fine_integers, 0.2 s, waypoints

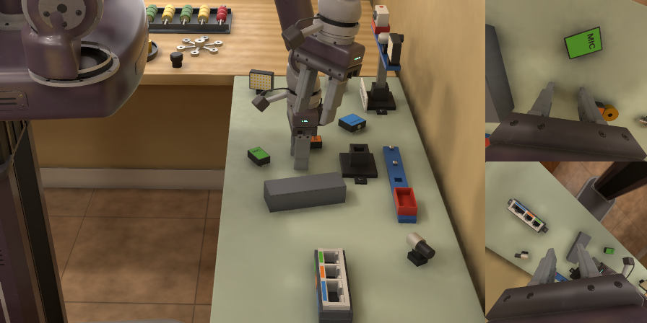R 426 -157 245, -18 -2 -98, -71 69 11, 40. L 439 75 14, -2 -2 -100, 0 100 -2, 46. Base. Camera 252 -1147 772, 5 85 -53, 100 -6 -1
42567,-15671,24517,11635,-27273,-711,4041,43895,7463,1358,-40,-31177,355,4593,0,0,0

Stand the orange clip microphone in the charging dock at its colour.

42540,-15681,24517,11638,-27277,-710,4041,43953,7541,3004,-40,-31180,356,4593,11,3,0
